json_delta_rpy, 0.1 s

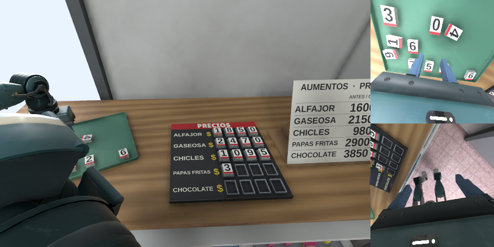R 396 -129 273, 0 0 -100, 0 -100 0, 110. L 158 630 77, 1 0 -100, 87 -50 1, 42. Base. Head 40 40. Camera 94 55 508, 59 49 -64, 64 -77 0

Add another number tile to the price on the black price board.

{"left": {"position": {"x": -14.8, "y": 22.7, "z": -2.6}, "rotation": {"roll": 0.0, "pitch": 0.2, "yaw": 0.8}}}
